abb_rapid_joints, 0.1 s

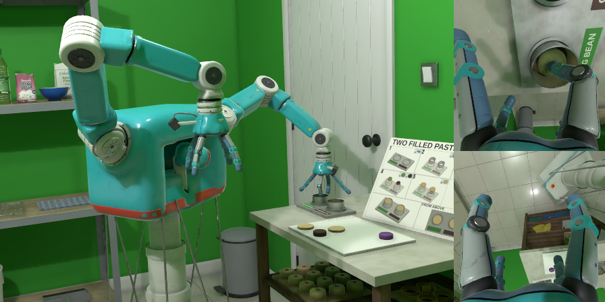R joints 145 69 -125 121 -49 70 146, 353 -226 304, 0 0 -100, 0 100 0, 126, tips 0 -73 123, 72 0 123, 0 72 123, -72 0 123. L joints 50 111 -89 100 -73 49 -90, 271 632 43, 0 0 -100, 10 -99 0, 71, tips 0 42 122, 93 0 111, 0 -42 123, -94 0 111. Torso joints 447. Base. Camera 1106 -1320 531, -54 83 -14, 84 54 -5
T_ROB_R: MoveAbsJ [144.5,68.7,-124.6,120.9,-49.0,69.6,145.9], vmax, fine, tool0;
T_ROB_R: g_MoveTo 126.1;
T_ROB_R: Set_thumb [0.0,-72.6,123.2];
T_ROB_R: Set_index [72.4,0.0,123.3];
T_ROB_R: Set_middle [0.0,72.4,123.3];
T_ROB_R: Set_ring [-72.4,0.0,123.3];
T_ROB_L: MoveAbsJ [50.3,110.8,-89.4,100.2,-73.1,49.4,-89.9], vmax, fine, tool0;
T_ROB_L: g_MoveTo 70.6;
T_ROB_L: Set_thumb [0.0,41.9,122.3];
T_ROB_L: Set_index [93.5,0.0,111.0];
T_ROB_L: Set_middle [0.0,-42.0,123.0];
T_ROB_L: Set_ring [-93.8,0.0,110.8];
Set_torso [446.9];
Set_base [0.0,0.0,0.0];

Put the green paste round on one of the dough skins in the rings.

T_ROB_R: MoveAbsJ [144.5,68.7,-124.6,120.8,-48.9,69.6,145.9], vmax, fine, tool0;
T_ROB_L: MoveAbsJ [49.9,110.9,-89.6,100.4,-73.4,48.9,-89.7], vmax, fine, tool0;
T_ROB_L: g_MoveTo 70.1;
T_ROB_L: Set_thumb [0.0,42.1,122.4];
T_ROB_L: Set_index [96.1,0.0,108.5];
T_ROB_L: Set_middle [0.0,-41.9,123.1];
T_ROB_L: Set_ring [-96.3,0.0,108.3];
